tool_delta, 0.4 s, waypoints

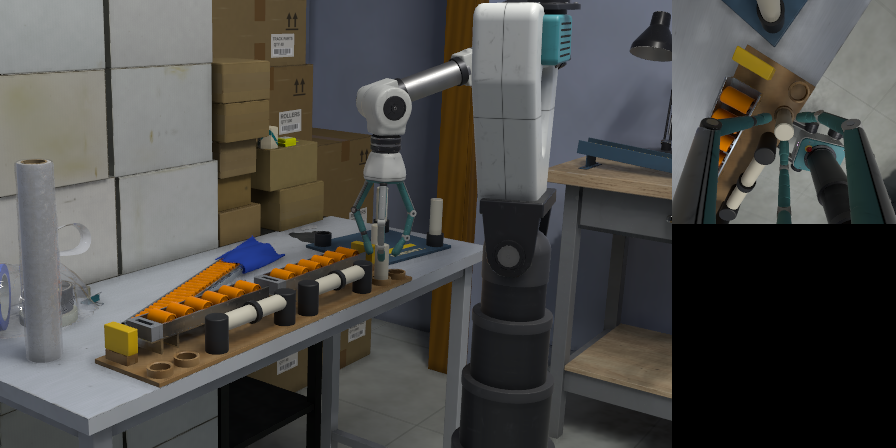R 103 484 1753, 0 100 0, 81 0 -59, 43, tips 0 -28 199, 25 14 200, -24 14 199. Base. Camera 1307, 1 24 97, 100 -2 0

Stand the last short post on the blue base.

R499500502500500500491t500504500i495498500m504497500 B500500500
